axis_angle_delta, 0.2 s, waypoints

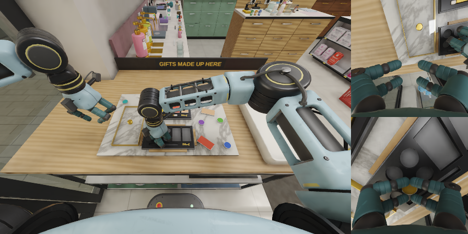R 368 76 20, 2 2 -100, -70 -71 -3, 0, tips 19 -7 108, 19 8 108, -19 10 109, -19 -9 110. L 373 262 157, 0 0 -100, -20 -98 0, 26, tips 19 21 109, 19 -21 109, -19 -21 109, -19 21 109. Base. Head 0 52. Camera 128 2 481, 61 0 -79, 0 -100 0

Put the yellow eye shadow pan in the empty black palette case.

right position: 0.0 0.0 0.4; gripper: 1.9; thumb: 0.0 -1.3 0.1; index: 0.0 1.2 0.1; middle: 0.0 1.1 0.0; ring: 0.0 -1.1 0.0
left position: 0.0 0.0 0.0; gripper: 2.6; thumb: 0.0 0.0 0.0; index: 0.0 0.0 0.0; middle: 0.0 0.0 0.0; ring: 0.0 0.0 0.0
